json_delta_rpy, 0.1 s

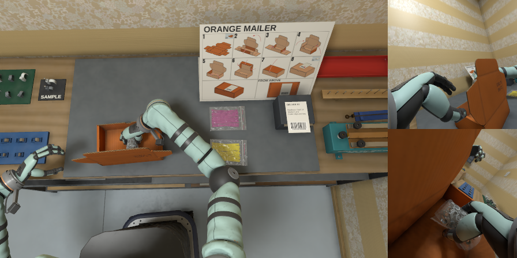R 470 0 835, -22 10 -97, 2 99 10, 11, tips 13 29 105, 17 49 105, 4 55 105. L 399 194 975, 14 -80 -58, -79 26 -55, 42, tips 13 -12 104, 18 -66 105, 3 -67 105. Base. Camera 222 -198 1808, 28 -2 -96, -9 -100 0

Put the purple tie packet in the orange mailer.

{"right": {"grip": 0.16, "thumb": {"thumb_x": -0.6, "thumb_y": -2.7, "thumb_z": 0.5}, "index": {"index_x": 0.0, "index_y": 3.9, "index_z": 0.7}, "middle": {"middle_x": 0.0, "middle_y": 2.6, "middle_z": 0.5}}}
